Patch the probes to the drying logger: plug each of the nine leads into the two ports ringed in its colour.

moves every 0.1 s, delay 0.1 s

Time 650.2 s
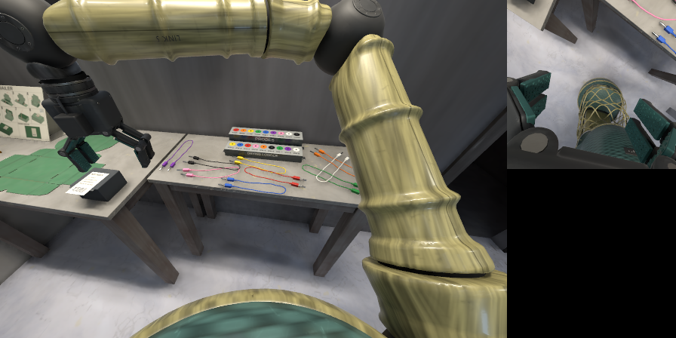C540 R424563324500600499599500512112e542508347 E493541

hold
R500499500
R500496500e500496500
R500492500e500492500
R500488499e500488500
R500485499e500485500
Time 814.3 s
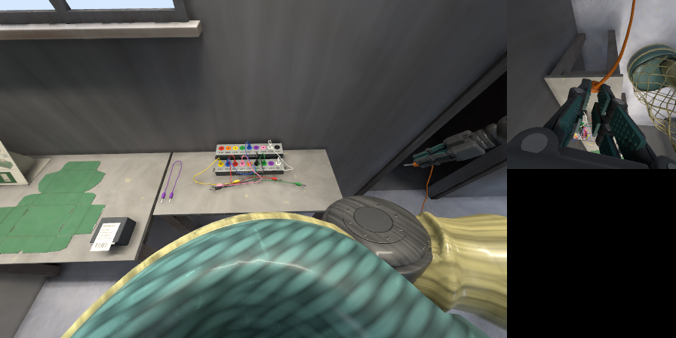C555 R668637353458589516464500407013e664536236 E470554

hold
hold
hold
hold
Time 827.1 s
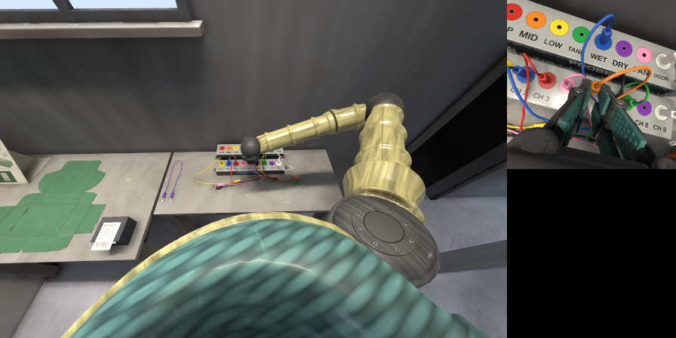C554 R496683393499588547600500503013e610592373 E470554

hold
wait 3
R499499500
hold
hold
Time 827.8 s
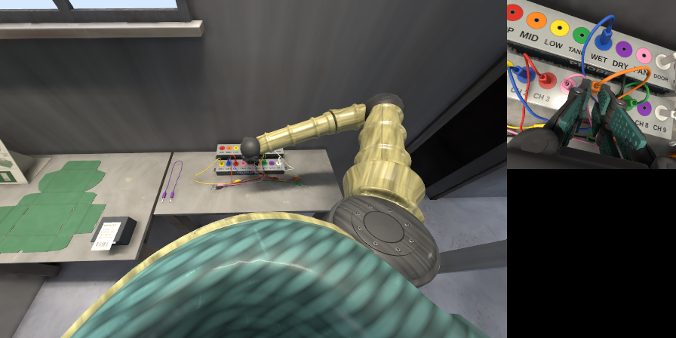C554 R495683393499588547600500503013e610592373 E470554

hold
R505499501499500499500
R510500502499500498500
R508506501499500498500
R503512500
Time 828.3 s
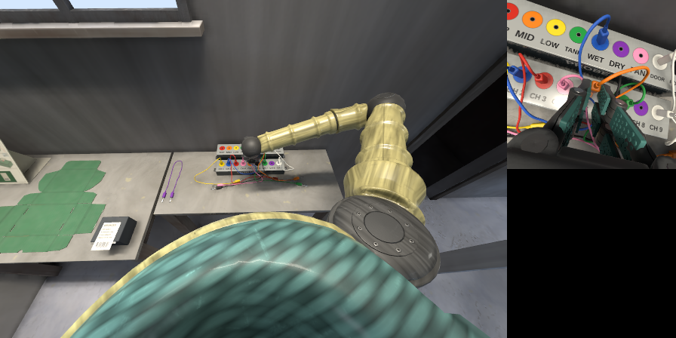C554 R498683394500589546600499503013e611591372 E470554

R500509500
R497503497
R489500489e489506505
R481499483e482508509
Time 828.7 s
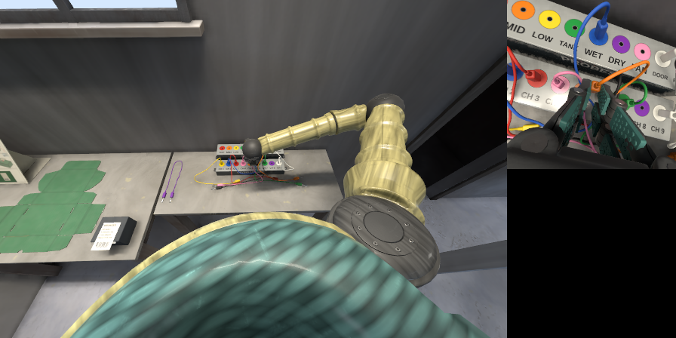C554 R498686393501589546600498503013e611592372 E470554

R476500482e477509511
R475500482e475507512
R473500482e472509512
R476499485
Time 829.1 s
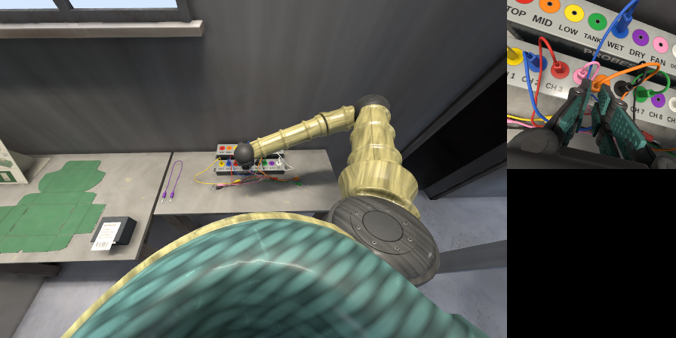C554 R489686386501589546600498503013e601596377 E470554

R496499498
R520499513
R532499522
R529499524e532493485
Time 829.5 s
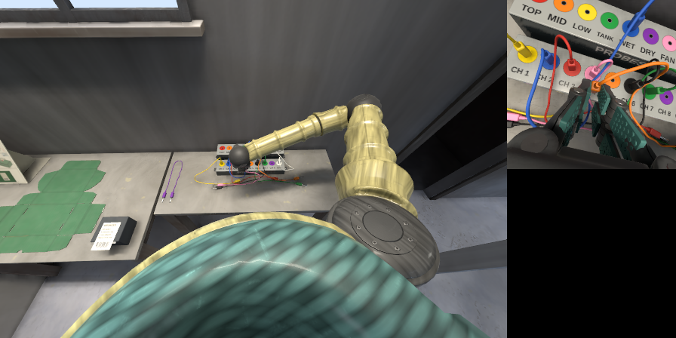C554 R488686385501589546600497503013e600596378 E470554

R516500517e517497491
R504500508e506499497
hold
hold
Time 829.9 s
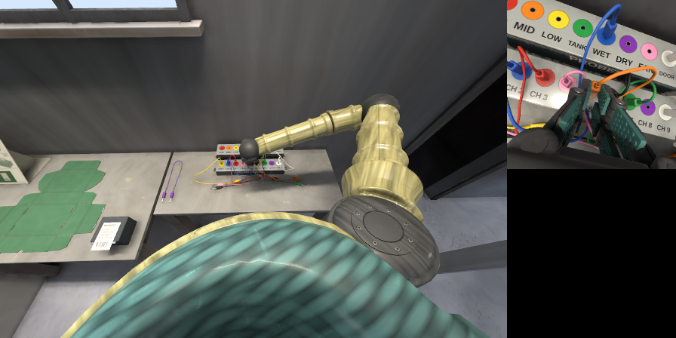C554 R495686393501589546600498503013e608594374 E470554

hold
hold
hold
R500500499
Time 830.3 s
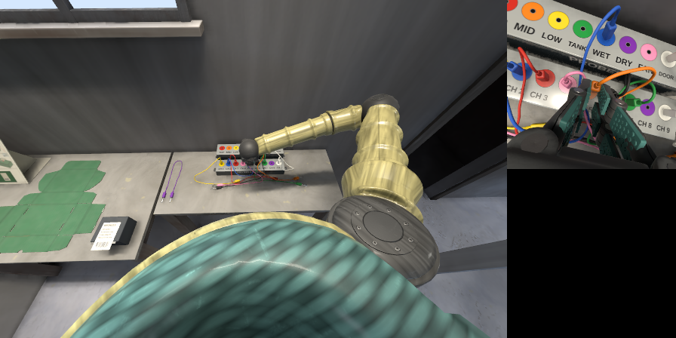C554 R495686393501589546600498503013e608594374 E470554

R500504499
R500508499
R500507499
R500503500
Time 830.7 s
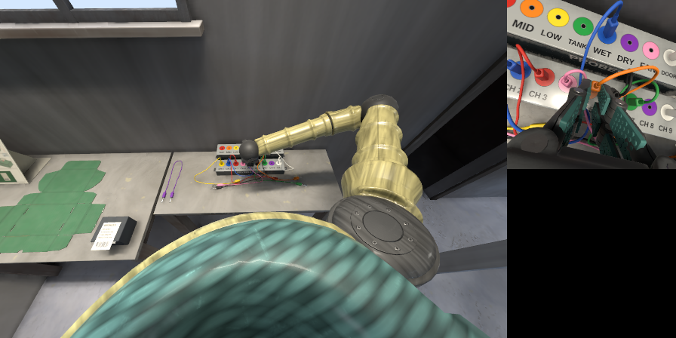C554 R495688393501589546600498503013e607594374 E470554

hold
hold
R500500500495500500500
R500501501489500500500
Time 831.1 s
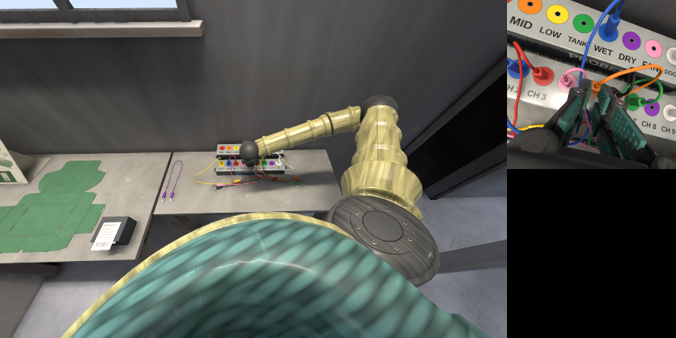C554 R495689392500589545600498503013e607595374 E470554

R500501500486500499500
R500503499487500499500
R499509499491501499500
R500515499
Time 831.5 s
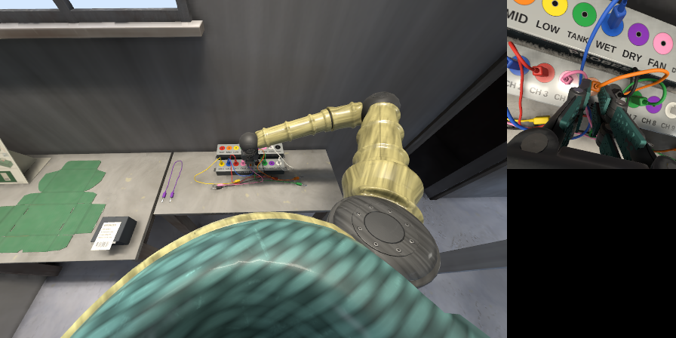C554 R495689393501596529600498503014e608592374 E470554

R500519500498500500500
R501521500e498511499
R501517500e498510499
Re498505500
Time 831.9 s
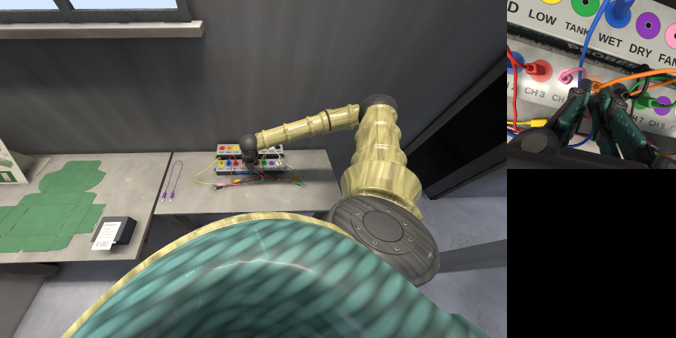C554 R495693393501596528600499502013e607594375 E470554

hold
hold
R501506500
R501501500497500499510
R501500500498500499500
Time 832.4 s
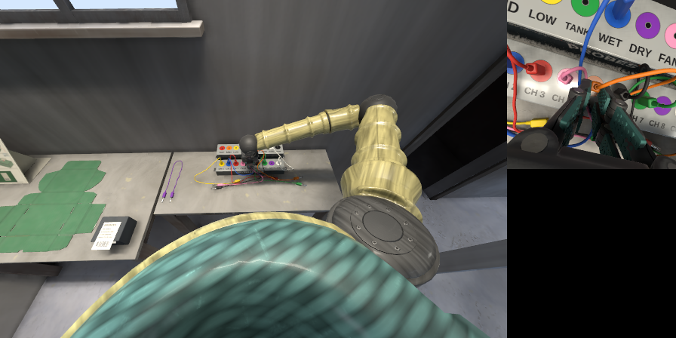C554 R495693393501596528600499503013e607594375 E470554

hold
hold
R499499498
R500497489
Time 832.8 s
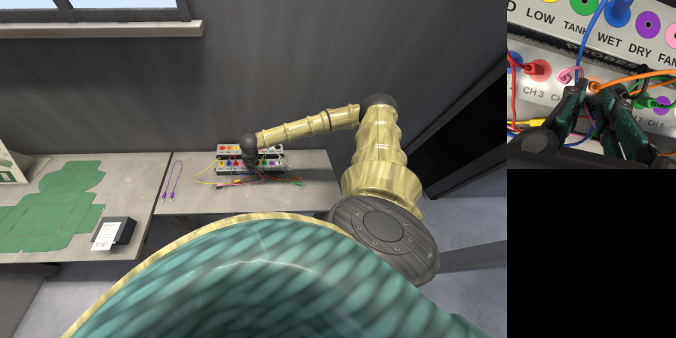C554 R495693393501596527600498503023e607594375 E470554

R500492480
R500478481
R500464485e508489497
R499458488e509487497
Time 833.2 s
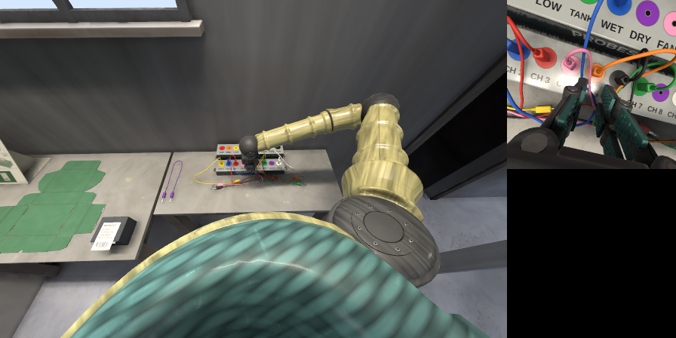C554 R495689386501596527600498503023e608592374 E470554

R500461489499499499540e507486498
R504470493497496496540e505487499
R509481495495492493540
R515489496494489491536
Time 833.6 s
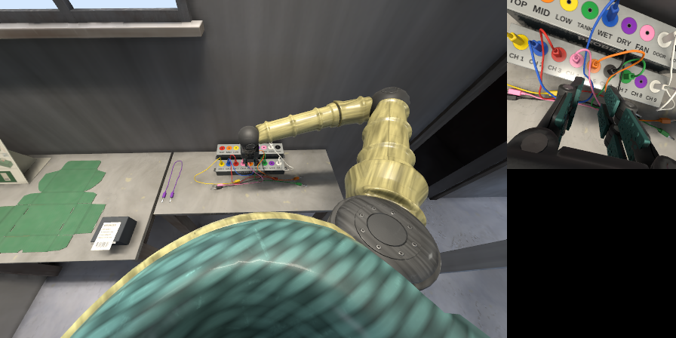C554 R496673382503597525600496505044e611587373 E470554

R521492497493488490500
R524495497492487489500
R524496497492487488500
R522498498492487488500
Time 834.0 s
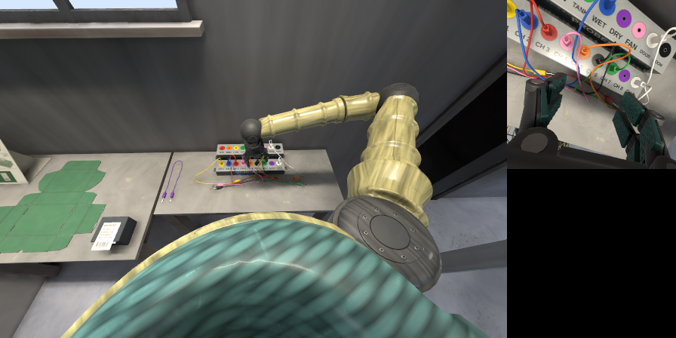C554 R505669381513598517596484525080e614583371 E470554

R522499498492487489500
R523500498492487489500e502500498
R523501498492487488500e503501499
R522502498493487488500
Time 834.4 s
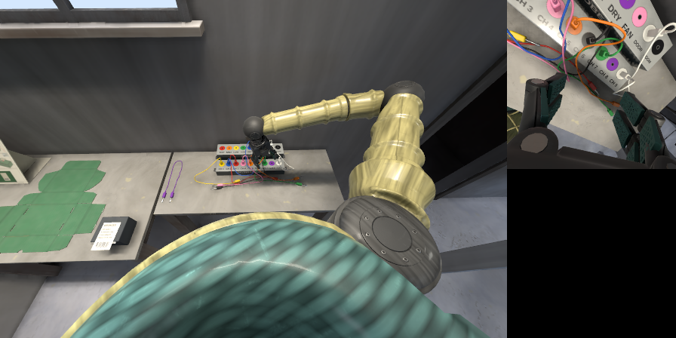C554 R515668380526596509585473546080e616581370 E470554

R521502499493487489500
R521503499492487489500
R522503499492488489500
R521504499493487488500
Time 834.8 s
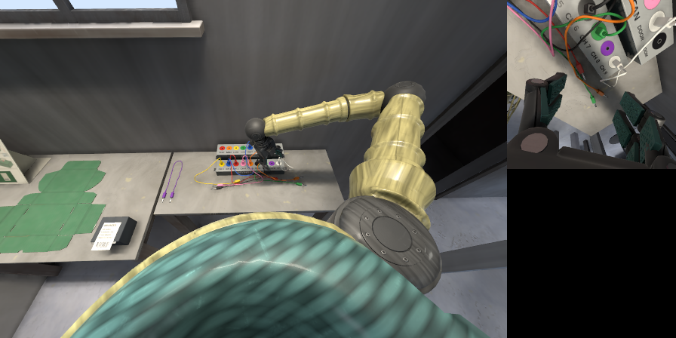C554 R525669379540591504569467565080e617581370 E470554

R520505499493487488500
R519505499493487489500
R520505499493487489500e494493504
R520506499493487489500e488484508
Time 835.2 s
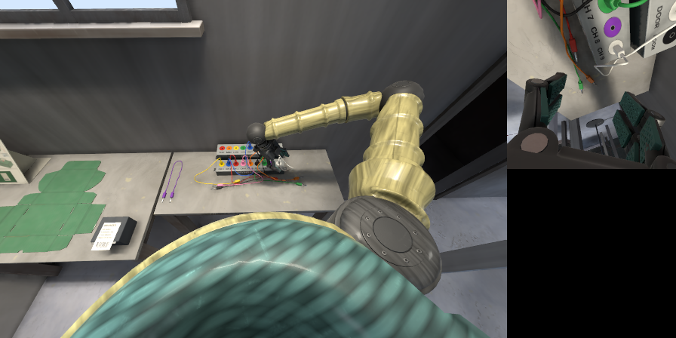C554 R534671379554584504549465580080e616581370 E470554

R518506500492487489500e485481510
R517507500492487489500
R518508499493487489500
R518510498493487489500e471472514
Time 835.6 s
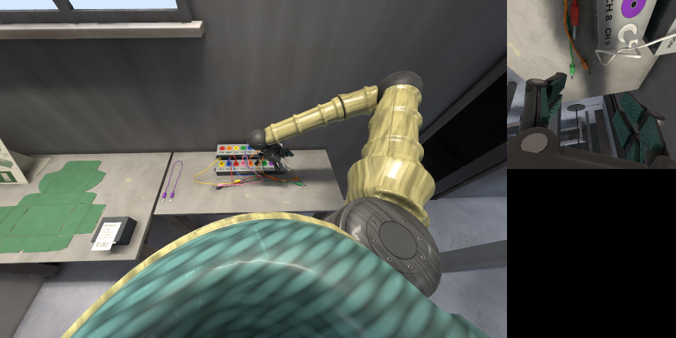C554 R543675379566575506526469592080e611575373 E470554

R518509499492487489500e460459519
R518508500492486488500e458461518
R516508500492486488500e457472516
R515511498492487489500e453477516
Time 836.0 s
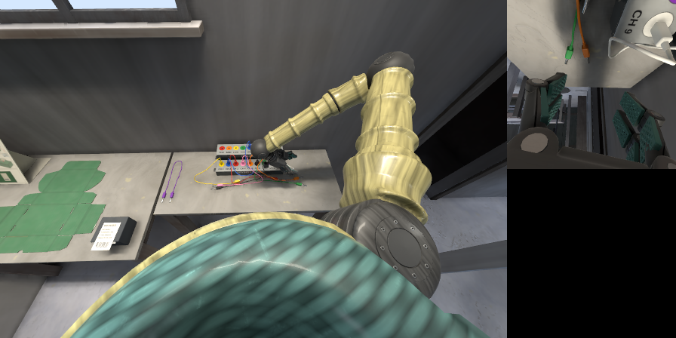C554 R551679379576564513502478597080e599563379 E470554

R515512499493487489500e447479516
R513514500493487489500e442484515
R511514500493488490500e441488513
R509514499494490492500e454500509
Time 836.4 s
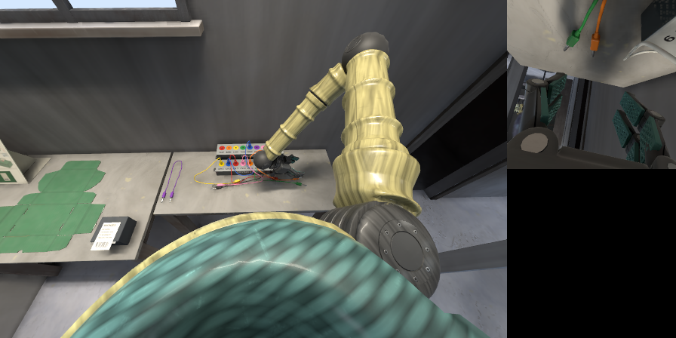C554 R557684379582553522480491597080e576554386 E470554

R506513499495493494500
R504508499497496497500
R501503500
hold
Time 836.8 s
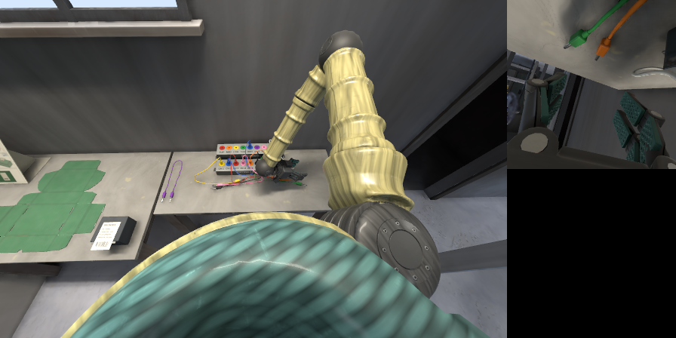C554 R561689379584547528468500595080e563555389 E470554

hold
R499499499
hold
R498505500500501500460
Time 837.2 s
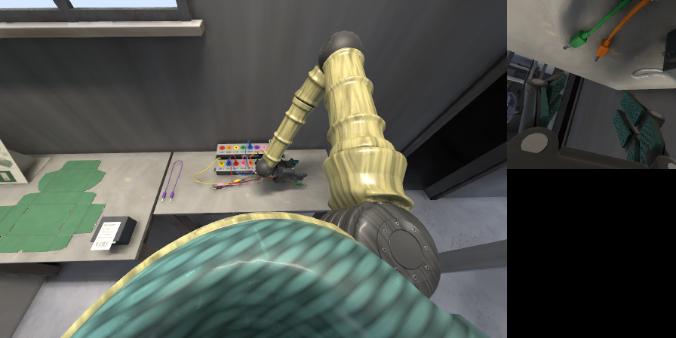C554 R561689379584547528468500595080e563556389 E470554

R495514499500502500460
R494522499500503500460
R496527500500504499460e490527504
R497525500500503500482
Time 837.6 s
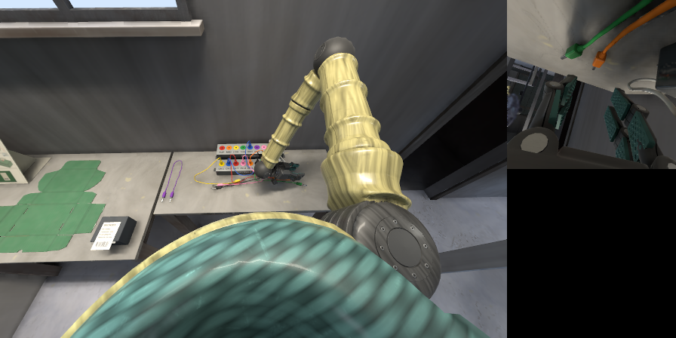C554 R559695379584547526471500596042e560561390 E470554

R499519499500502501500
R500511499
R499505499
R499502500501500500500
